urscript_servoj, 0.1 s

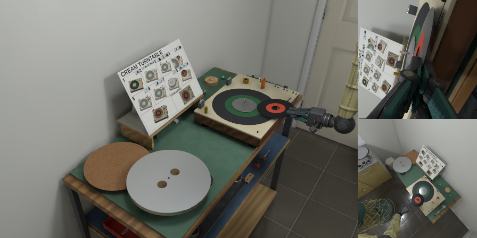R joints 124 34 -6 129 -26 85 74, 687 -407 117, 99 -5 -15, -15 1 -99, 1. Torso joints 718. Base. Camera 414 934 1042, 45 -66 -60, -83 -55 -1
servoj([2.1686, 0.5853, -0.1053, 2.2557, -0.4485, 1.4813, 1.2854])
rq_move(253)
set_torso([0.718])
set_base([0.000, 0.000, 0.0000])

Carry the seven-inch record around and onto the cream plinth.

servoj([2.1965, 0.5831, -0.1163, 2.2684, -0.4441, 1.4606, 1.2866])
rq_move(254)
set_base([0.000, 0.000, 0.0002])
